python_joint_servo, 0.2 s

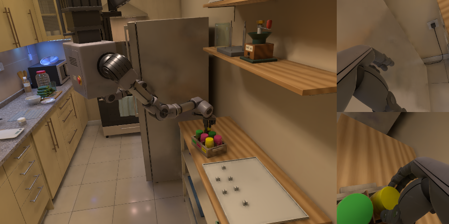R joints 32 -2 56 19 -57 -37, 641 -194 967, 1 -1 -100, 85 52 0, 42, tips 14 18 124, 23 75 125, 5 74 126, -12 43 55, -28 40 51. L joints 21 19 73 22 -58 -7, 592 425 1005, 0 0 -100, -100 0 0, 96, tips 15 12 123, 26 -105 124, 5 -106 125, -16 -106 122, -40 -102 103. Torso joints 675. Base. Camera -394 -1203 1699, 54 75 -38, 80 -60 -6
right.servo_j([0.566, -0.041, 0.974, 0.325, -0.987, -0.645])
right.gripper.move(0.042)
right.move_thumb(0.014, 0.018, 0.124)
right.move_index(0.023, 0.075, 0.125)
right.move_middle(0.005, 0.074, 0.126)
right.move_ring(-0.012, 0.043, 0.055)
right.move_little(-0.028, 0.040, 0.051)
left.servo_j([0.372, 0.339, 1.270, 0.387, -1.015, -0.116])
left.gripper.move(0.096)
left.move_thumb(0.015, 0.012, 0.123)
left.move_index(0.026, -0.105, 0.124)
left.move_middle(0.005, -0.106, 0.125)
left.move_ring(-0.016, -0.106, 0.122)
left.move_little(-0.040, -0.102, 0.103)
torso.move(0.675)
base.move(0.000, 0.000, 0.000)

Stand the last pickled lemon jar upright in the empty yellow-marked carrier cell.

right.move_thumb(0.015, 0.018, 0.124)
right.move_index(0.023, 0.076, 0.125)
right.move_middle(0.005, 0.075, 0.126)
